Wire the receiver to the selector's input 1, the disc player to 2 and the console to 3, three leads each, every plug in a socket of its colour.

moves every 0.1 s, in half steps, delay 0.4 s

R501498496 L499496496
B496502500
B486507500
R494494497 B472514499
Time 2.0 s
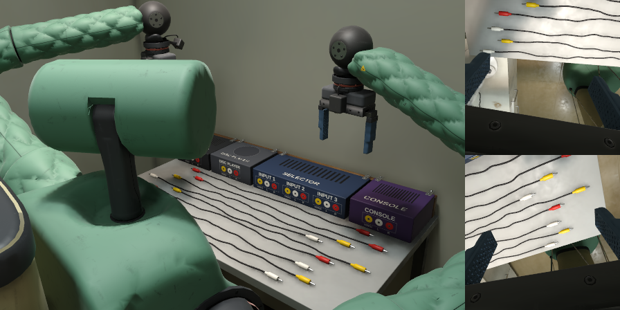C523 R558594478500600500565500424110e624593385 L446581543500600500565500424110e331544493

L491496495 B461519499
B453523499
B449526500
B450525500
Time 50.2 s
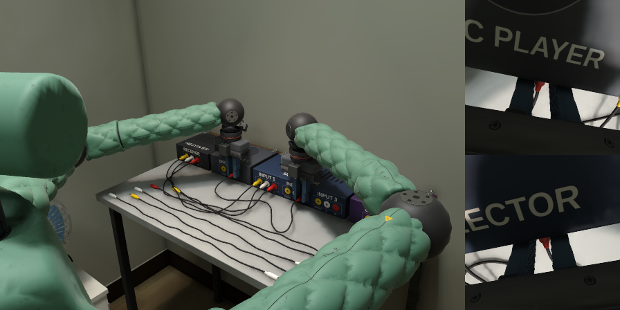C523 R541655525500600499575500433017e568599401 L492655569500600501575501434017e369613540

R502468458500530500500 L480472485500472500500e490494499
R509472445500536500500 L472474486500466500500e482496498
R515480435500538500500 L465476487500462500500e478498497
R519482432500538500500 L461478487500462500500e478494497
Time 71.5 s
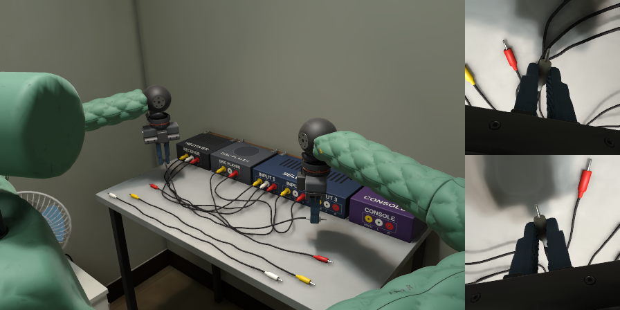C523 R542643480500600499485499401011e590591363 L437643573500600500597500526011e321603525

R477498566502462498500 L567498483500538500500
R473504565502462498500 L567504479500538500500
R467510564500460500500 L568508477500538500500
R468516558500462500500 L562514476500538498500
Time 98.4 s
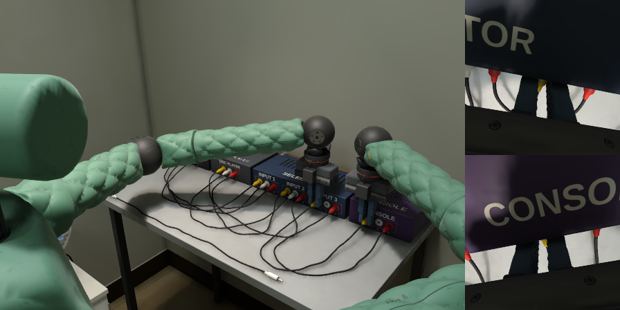C523 R579655491499600498575500434011e589600366 L550655517499600499575500433011e426618534

L498496498
hold
hold
R500498498502500500515 L500496498500498500515
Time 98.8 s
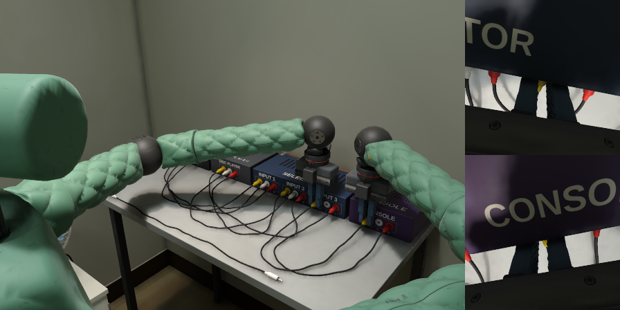C523 R579655491499600499575500434011e589600366 L550655517500600500575500433011e427618534

R500498498502500500506 L500496498500498500506
hold
R498498498
hold
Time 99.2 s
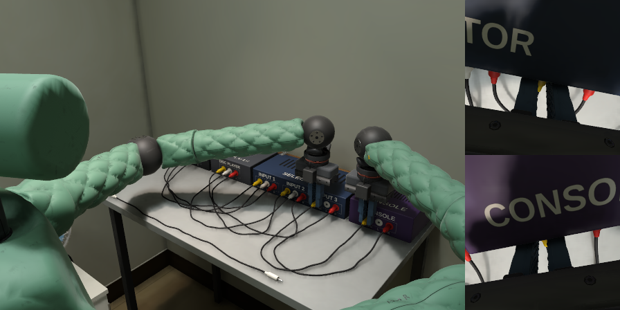C523 R579655491500600499575500434011e590600365 L550655517500600500575500433011e426618535

hold
R497488494 L497488494
R491472489 L491472489
R486462484500506500500 L475462489502496500500
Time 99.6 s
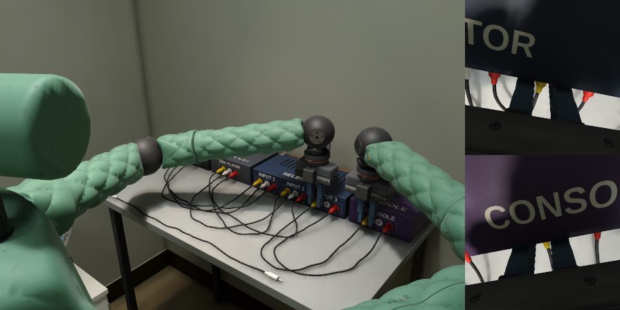C523 R579655492499600500575500434017e590600365 L550655517500600500575500434017e426618535

R480464481500514500500 L453460492502486500500
R475472476500522500500 L431466503500478500500
R467476473500528500500e503492492 L412472510498472500500e429498517
R462480471500530500500 L399480517498470500500e415496517
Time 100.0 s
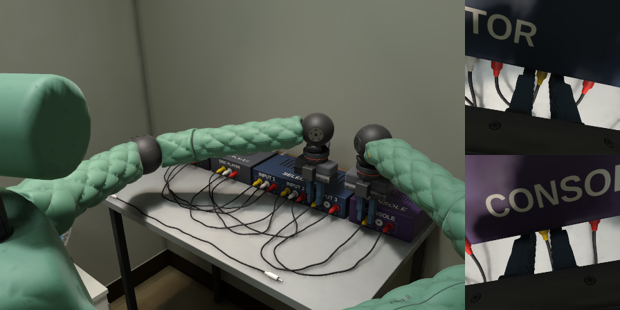C523 R578652490499600500575501433017e590599364 L549652516500600500575500434017e426617535

R458482468500528500500 L396484521500470500500e409498514
R458486466500528502500 L394488522500470502500
R458488466500530502500 L394490522500470502500
R458490468500530500500 L396492523500470502500
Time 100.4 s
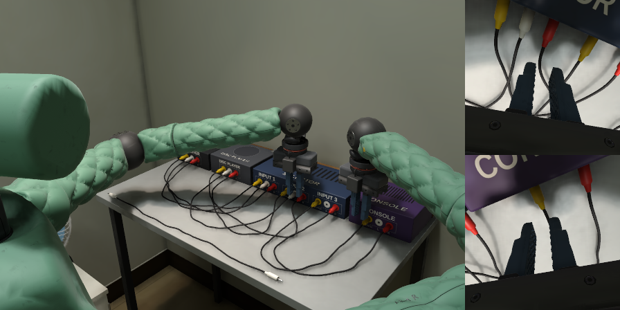C523 R571646486500600500562500421017e591595361 L533646517501600500586499448017e413615538

R456490468500530500500 L394492524500470500500
R456492468500530500500 L396492525500470500500
R456494468500530502500 L394494524500470502500e400490491
R458494468500528502500 L398496523500470502500e403486487
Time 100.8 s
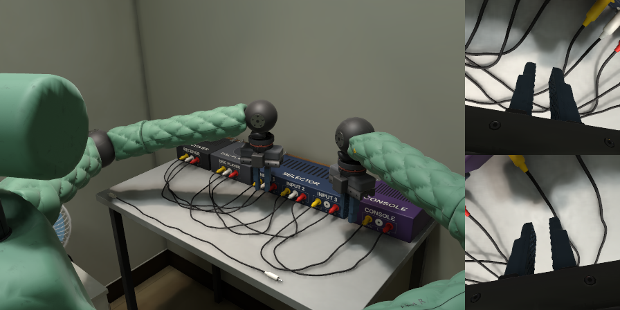C523 R562644479499600500543501410017e593594356 L510644522500600500595500468017e391614541

R458496468500528500500 L398496525500470500500
R456498468500530500500 L394498526498470500500
R456498470500530500500 L396496525498472500500
R456498468500530502500 L396496525500470502500
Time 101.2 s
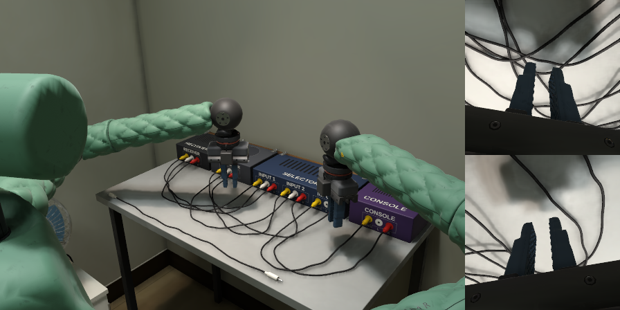C523 R553643473500600501522501403017e594593353 L488643528500600501600500490017e367612540

R456498468500530502500 L396498526500470502500
R456500468500528500500e500496500 L396500526500470500500
R456502468498528500500 L396500526500470500500
R454502468498530500500 L394502526500470502500
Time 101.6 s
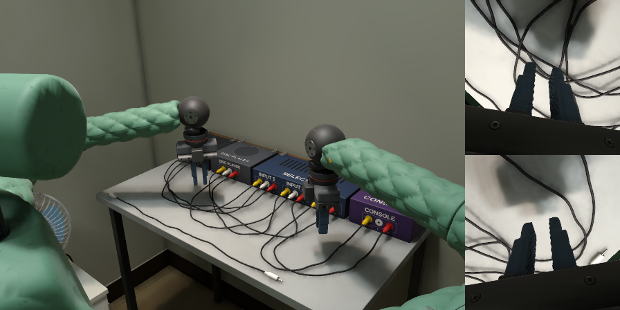C523 R543643466500600501500501400017e595593351 L465643534501600500599499512017e343609534

R456504468500530502500 L396502526500470502500
R458506468500530502500 L398502527500470500500
R458508468500530500500 L398504527500470500500
R456510470500528500500 L398506527502470500500
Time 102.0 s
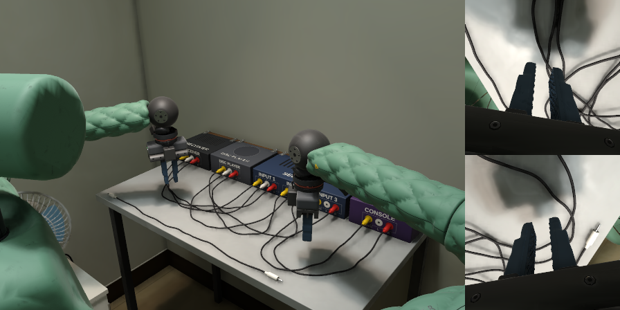C523 R534644460500600500479500402017e595591349 L443644540500600500594500534017e321604524

R457512472500528500500 L398508527502470500500e437476443
R461514473500528500500 L402512523500470500500e447480446
R465518475500528500500 L412514523500472500500e454480452
R474520480500524502500 L427518519500476502500e467482463
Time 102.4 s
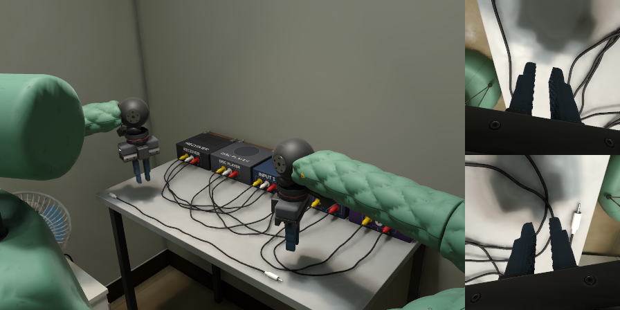C523 R525645454500600500457500410017e595592349 L421645546500600500584500554017e302597511

R485518488500514502500 L452520510500486502500e481492479
R495512493500508500500 L473516505500492500500
L488506502
hold
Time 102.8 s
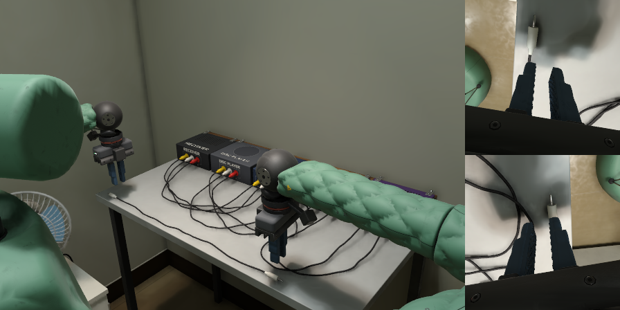C523 R516649449500600500440500420017e595593349 L400649552500600500570500571017e287591498

R500498498
hold
R496510497500502500500 L503506494500498500500
R490528497500506500500 L504526486502496500500
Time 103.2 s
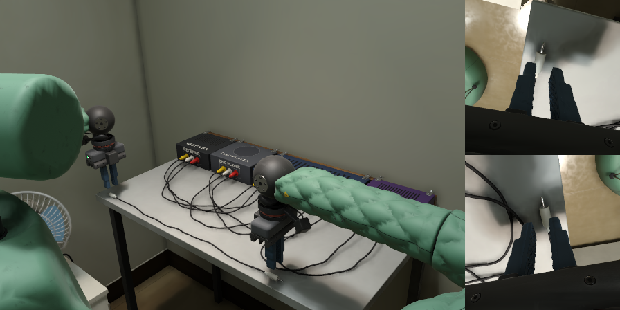C523 R515652448500600500435500424017e595595350 L395652553500600500566500575017e284590493

R488540496500506500500 L502538486502496500500
R494538497 L501536492
R499526496 L501524496500498500500
R501510496
hold
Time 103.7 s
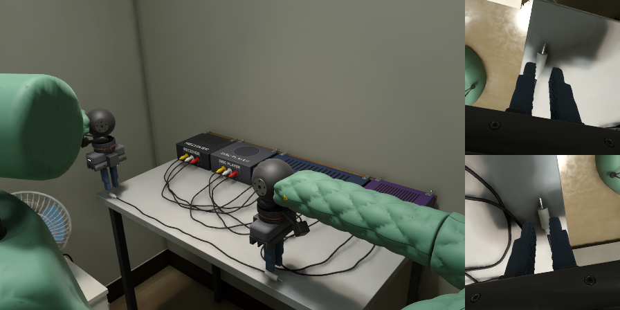C523 R514655448500600500434500425017e595597350 L396655552500600500565500576017e284589494

L500496498
hold
R500498498500500500483 L500498498500500500483
hold
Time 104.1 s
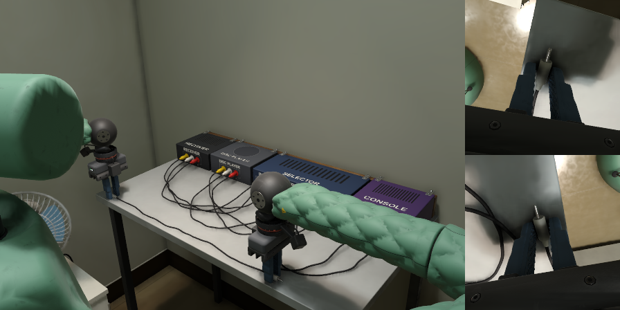C523 R514661448500600500433500426017e595600351 L396661551500600500564500577017e284589494

hold
hold
hold
hold
R500490498 L500488498
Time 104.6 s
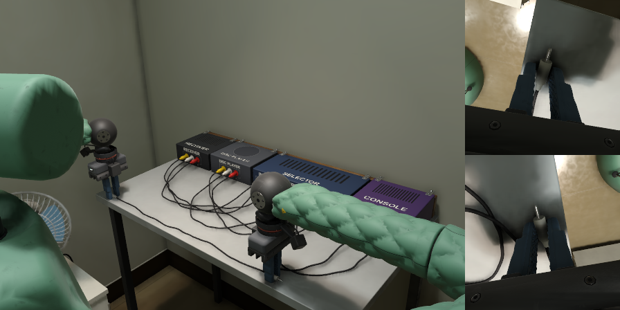C523 R514661448500600500433500426011e595601351 L396661551500600500564500577011e284589494

R500478498 L500476498
R509468509500496500500e499480506 L511466506500506500500
R527462528500486500500 L534462521500514500500e531524538
R547458545500478500500 L560460534500522500500
R561458557500474500500 L581456541500526500500
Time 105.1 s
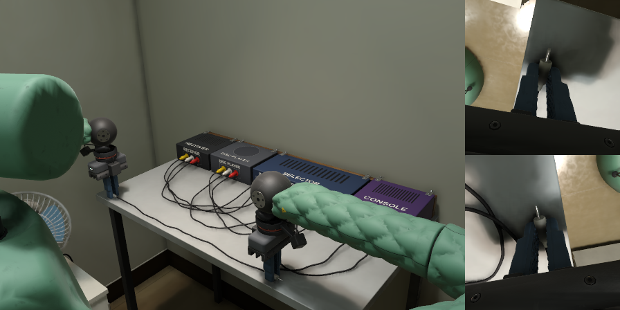C523 R514660448500600500433500426011e595600351 L396660552500600500564500577011e284589494

R565458559502472500500 L594456535500528500500
R564462553502472500500 L600460521502528500500
R562464549502472498500 L606464510502530500500
R559470542502472498500 L607470500502530500500
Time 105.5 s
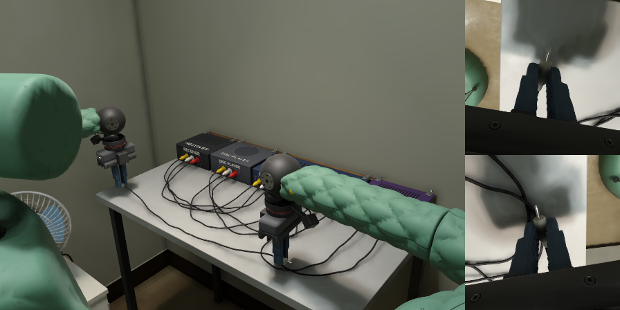C523 R521652455500600500442500418011e594596352 L405652557500600500573500568011e289593500

R558476538500472500500 L610476492500530500500
R554480533500472500500e494492517 L609480484500528500500
R549484529500472500500 L608482476500528500500
R545486522502472498500 L607484470502528500500e604522550
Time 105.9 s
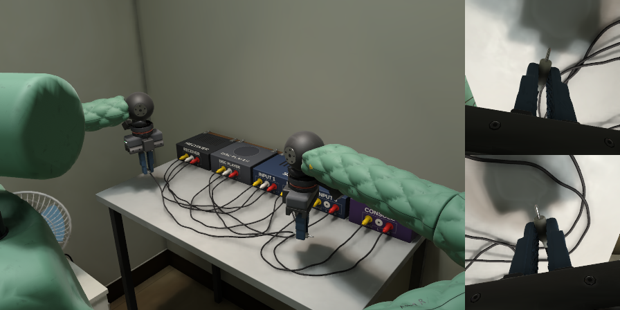C523 R534645467500600500460500408011e593593354 L427645562500600500586500551011e306599515

R544488518502472498500 L606488464500528498500
R542490516500470500500 L606488460500530498500
R538490515500472500500 L603490455500528500500
R535494511502472500500 L603494453500528500500
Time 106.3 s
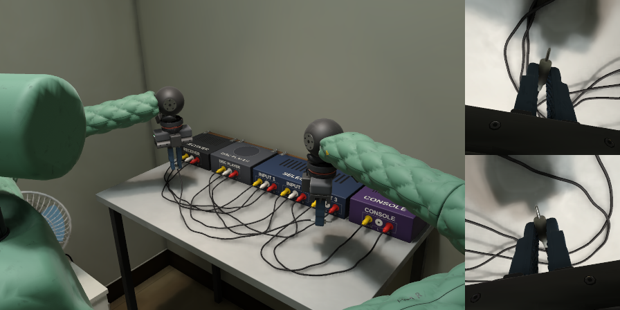C523 R546642474499600499480499402011e593591356 L450641559500600500595500532011e327605527

R533496506502472498500 L599496453500528498500
R533496506500472498500 L598496448500528498500
R532498504500472500500 L596496444502528500500e609514516
R530500502500472500500 L599498440500530500500e611512513
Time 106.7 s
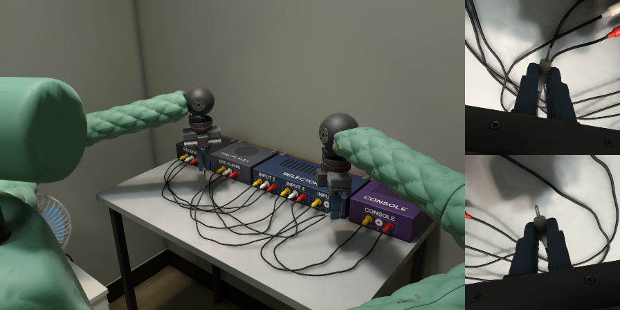C523 R555640478499600500501500400011e592591357 L473640550500600500599500511011e347609535

R530502500500472500500 L596500442500530498500e606510508
R526504499500472500500 L594502442500528498500e604516504
R526502499500472500500 L593502440500528500500e607512500
R527504497500472500500 L593506438500528500500
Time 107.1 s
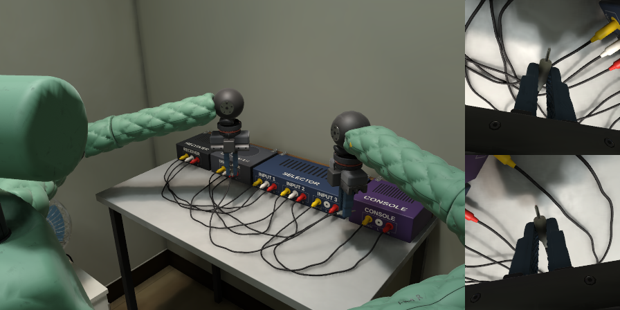C523 R562640479499600500523500403011e593592356 L494640539500600500599500490011e368612540

R525508497502472500500 L591508437500528498500
R525510497502472498500 L593510436500528498500
R527512497500472498500 L593512438502528500500
R527516497500474500500 L591516439502528500500e602512479
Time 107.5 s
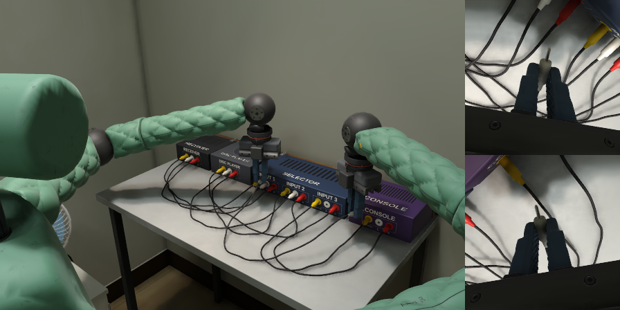C523 R568642480499600499543500410011e593592356 L515641527500600500595500469011e390613541

R526526499500472500500 L588526443500530500500e596512476
R526534503500472500500 L578532456500528498500e586516475
R521536507500478500500 L560534474500522498500
R517536508500486500500 L540536489500514498500
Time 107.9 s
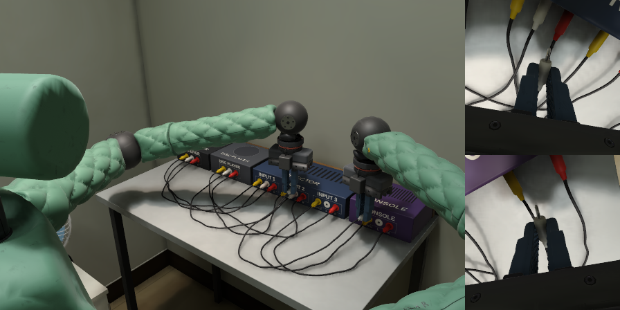C523 R574645480500600500561500420011e593594355 L535644514500600500586500450011e411615539

R511524508 L518524500500506498500
L506510501
R498498500
hold
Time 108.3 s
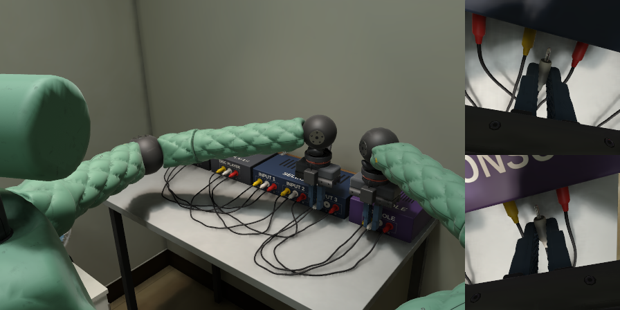C523 R579653481499600499574500433011e593598355 L550652507500600500576500435011e427617534

L498498498
hold
hold
L498498500
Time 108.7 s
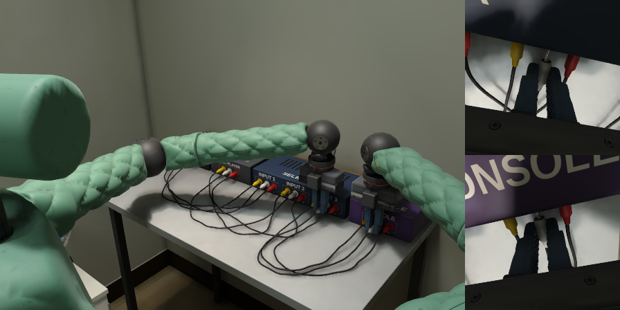C523 R580655482500600499575500433011e593599356 L552655507501600500575500434011e429619533

R498498498
hold
hold
R498496498
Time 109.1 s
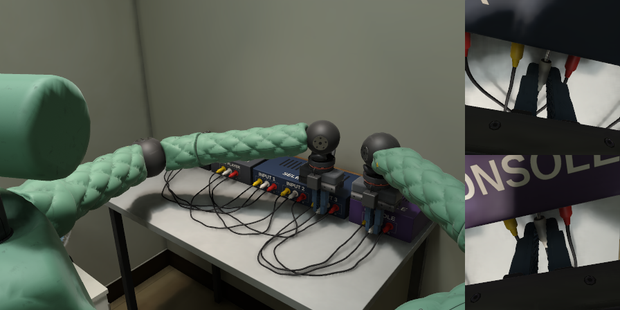C523 R580655482500600499574500433011e593600356 L552655507501600500575500434011e429619533

R498496500
R502494502502498498500 L502496500500500502500
R505494507 L505496505
R511494511 L511496510
R514496516 L514496514
R518496518 L518496518
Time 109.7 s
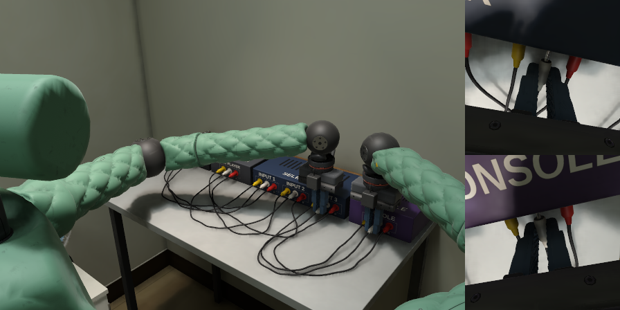C523 R580655483500600500575500433011e593600356 L551655507501600500575500434011e429619533

R519494521 L518498517
R512494514 L515498512
L507498505
R502496502 L502498500
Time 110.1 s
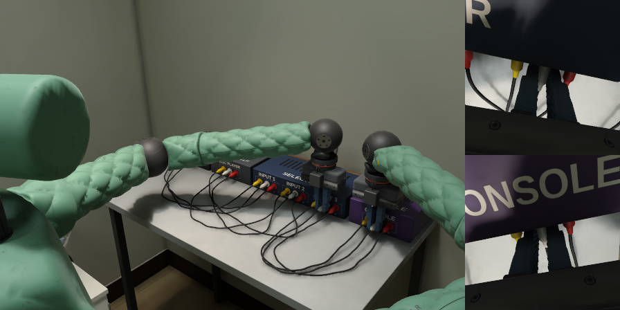C523 R582655485500600499575500434011e592600358 L554655510499600500575500434011e431619533

R498496498 L501498496
L499496496
hold
hold
